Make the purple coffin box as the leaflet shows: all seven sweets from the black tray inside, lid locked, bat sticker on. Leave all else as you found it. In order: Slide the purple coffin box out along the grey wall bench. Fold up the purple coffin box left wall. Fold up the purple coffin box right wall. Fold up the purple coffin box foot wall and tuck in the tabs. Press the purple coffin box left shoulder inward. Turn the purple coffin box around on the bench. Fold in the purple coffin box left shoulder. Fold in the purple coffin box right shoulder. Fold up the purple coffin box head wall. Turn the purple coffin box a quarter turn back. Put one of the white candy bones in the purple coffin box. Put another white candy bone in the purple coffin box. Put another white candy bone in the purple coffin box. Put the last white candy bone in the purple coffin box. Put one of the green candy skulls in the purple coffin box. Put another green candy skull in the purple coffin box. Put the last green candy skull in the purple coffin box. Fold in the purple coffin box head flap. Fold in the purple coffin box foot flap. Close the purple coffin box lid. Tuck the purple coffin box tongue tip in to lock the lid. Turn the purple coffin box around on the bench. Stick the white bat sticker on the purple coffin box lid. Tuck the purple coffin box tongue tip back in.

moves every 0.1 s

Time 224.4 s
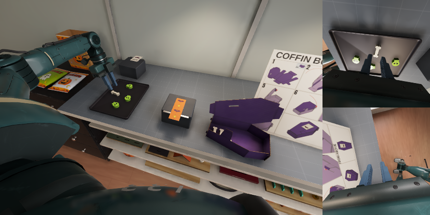C544 R632574289515598489469494405024e628531222 L439604392522597489544501590025e408546326 E531545

hold
L500500500
L501502500
L502512499
L503522498
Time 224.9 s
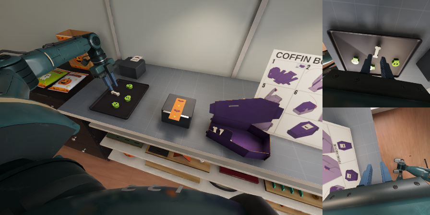C544 R632574289515598489469494405024e628531222 L439606392522597490543500590025e408547326 E531545

L502524498
L501519499
L500511500
L500504500
hold
